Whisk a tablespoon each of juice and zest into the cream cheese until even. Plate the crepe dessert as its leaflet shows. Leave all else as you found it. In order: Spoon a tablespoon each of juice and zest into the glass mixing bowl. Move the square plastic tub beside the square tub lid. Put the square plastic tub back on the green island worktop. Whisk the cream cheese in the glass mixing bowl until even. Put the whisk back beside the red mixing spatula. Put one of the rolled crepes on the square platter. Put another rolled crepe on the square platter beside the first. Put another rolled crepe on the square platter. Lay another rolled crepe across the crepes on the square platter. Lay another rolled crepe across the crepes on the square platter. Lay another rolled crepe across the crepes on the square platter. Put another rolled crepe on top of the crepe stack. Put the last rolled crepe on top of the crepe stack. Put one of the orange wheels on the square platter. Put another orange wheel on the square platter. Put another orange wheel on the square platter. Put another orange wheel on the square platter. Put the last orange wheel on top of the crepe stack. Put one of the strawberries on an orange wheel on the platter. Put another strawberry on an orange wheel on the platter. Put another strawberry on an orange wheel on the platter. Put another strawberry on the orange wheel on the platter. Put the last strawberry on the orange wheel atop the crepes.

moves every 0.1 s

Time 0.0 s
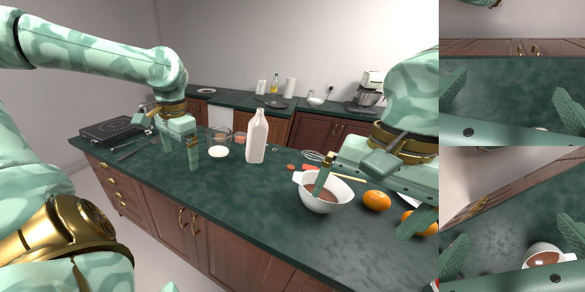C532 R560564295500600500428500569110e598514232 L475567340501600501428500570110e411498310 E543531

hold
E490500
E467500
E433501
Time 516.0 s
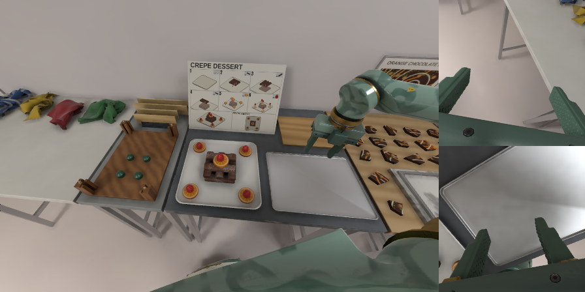C550 R582605328500600500594500465058e631540275 L331548239438564545558500581102e389556161 E485550

hold
hold
hold
hold
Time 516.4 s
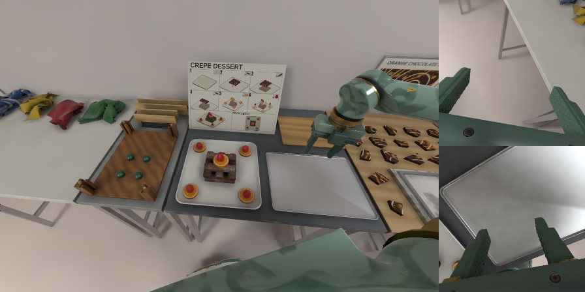C550 R582605328500600500594500465058e631540275 L331548239438564545558500581102e389556161 E485550

hold
hold
hold
hold
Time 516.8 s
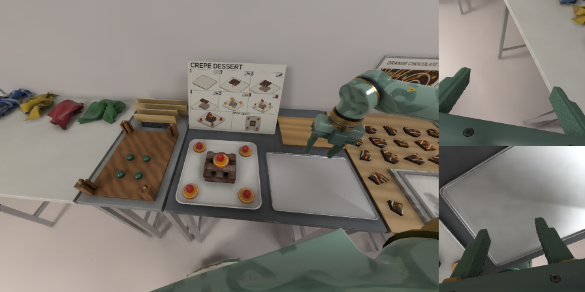C550 R582605328500600500594500465058e631540275 L331548239438564545558500581102e389556161 E485550

hold
hold
hold
hold
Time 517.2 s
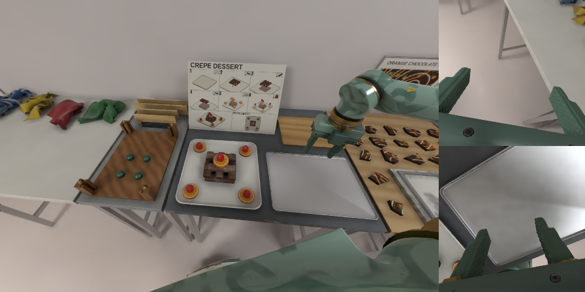C550 R582605328500600500594500465058e631540275 L331548239438564545558500581102e389556161 E485550

hold
hold
hold
hold
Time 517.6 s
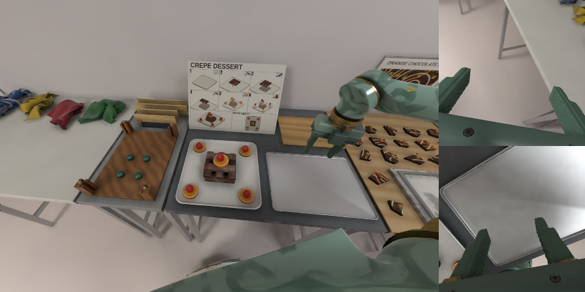C550 R582605328500600500594500465058e631540275 L331548239438564545558500581102e389556161 E485550

done
